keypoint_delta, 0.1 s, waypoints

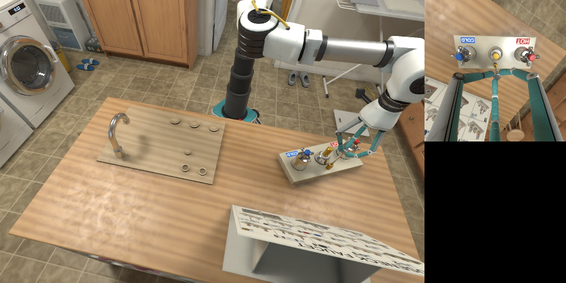R 458 543 378, 2 100 1, 97 -2 -24, 14, tips 0 -10 199, 15 8 199, -12 6 199. Base. Camera 698, 4 81 59, 100 -5 0

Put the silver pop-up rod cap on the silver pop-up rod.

R500499500495500501504500499t500499500i501501500m500500500 B500501500
